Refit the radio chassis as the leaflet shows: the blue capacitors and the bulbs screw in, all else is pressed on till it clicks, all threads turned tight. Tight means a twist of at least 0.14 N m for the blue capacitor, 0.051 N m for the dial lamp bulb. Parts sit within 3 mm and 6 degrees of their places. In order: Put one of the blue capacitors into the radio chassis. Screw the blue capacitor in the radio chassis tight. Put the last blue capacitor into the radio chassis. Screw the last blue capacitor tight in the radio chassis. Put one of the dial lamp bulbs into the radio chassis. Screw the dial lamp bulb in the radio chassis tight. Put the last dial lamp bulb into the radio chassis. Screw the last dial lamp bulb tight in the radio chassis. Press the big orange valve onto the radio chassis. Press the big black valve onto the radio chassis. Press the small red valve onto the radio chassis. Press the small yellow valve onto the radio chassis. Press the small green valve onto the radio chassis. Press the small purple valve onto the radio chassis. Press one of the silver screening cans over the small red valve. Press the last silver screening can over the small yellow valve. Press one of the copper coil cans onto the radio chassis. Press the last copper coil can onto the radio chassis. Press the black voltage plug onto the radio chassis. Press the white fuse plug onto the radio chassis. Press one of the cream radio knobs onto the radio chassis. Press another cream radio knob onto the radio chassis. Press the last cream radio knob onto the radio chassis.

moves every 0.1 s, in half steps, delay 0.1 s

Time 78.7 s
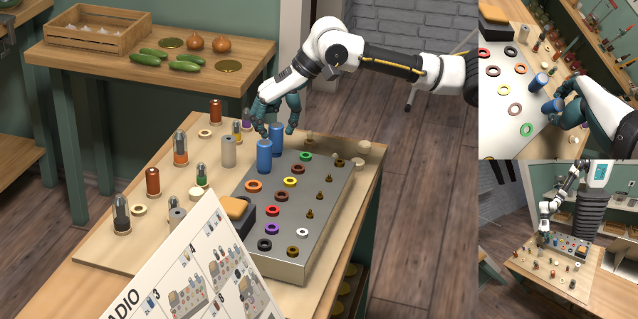C532 R520684584500600501404500471036t515521624i523572626m506572626r490541566l479539559e620645573

R498494499498402499500
R500494500498402499500
R501494498498406499500t500505500i500493500m500494500
R502494496497424501500
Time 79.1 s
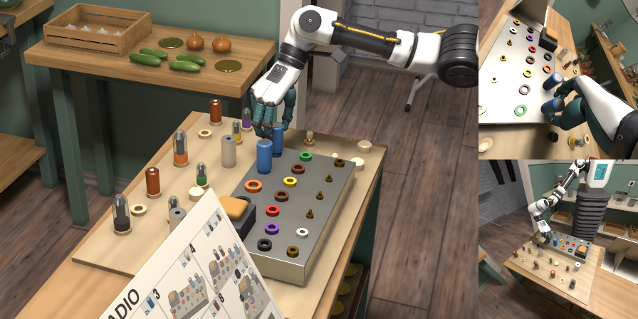C532 R520684584500600501441501419034t515522624i523571626m506571626r490541566l479539559e605635573

R501496494497446501500i500493499m500494499
R504496497500472500500t500499500i500498499m500494499
Rm500495500
Rt500501500m500501500
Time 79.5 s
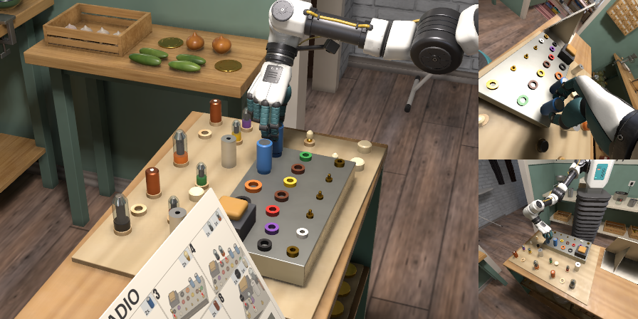C532 R520684584500600500463499407028t515523624i524567625m506565625r490541566l479539559e595628570

Rt500508498i500496499m500499499
Rt501514497i499493498m500495497r500500497l500500497
Rt501515496i499492498m500493497
Ri499491498m499493497r500500497
R504494497500508500500m499493498r500500497l501501498
